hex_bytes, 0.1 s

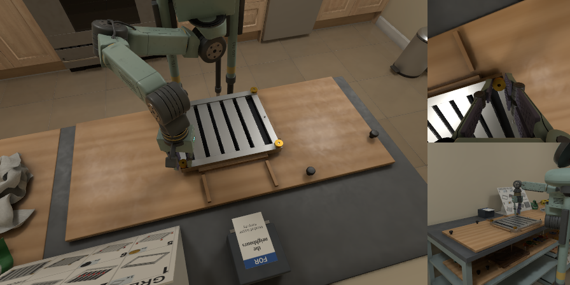R -95 608 335, 0 100 0, -100 0 9, 24. Base. Camera 1556, -1 84 55, 100 1 0

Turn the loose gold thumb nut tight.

8008008007FA806A93D4A800800800
